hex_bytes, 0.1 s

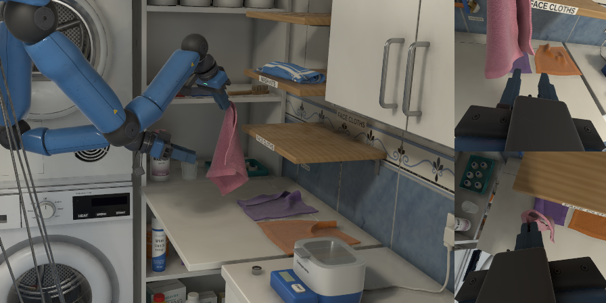R 2 329 1841, 39 79 47, 72 5 -69, 3. L -90 479 1776, 94 31 14, 15 0 -99, 32. Base. Camera 677, 1 25 97, 100 -3 0

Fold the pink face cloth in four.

800800800800800800F16800800800800800800AA0800800800
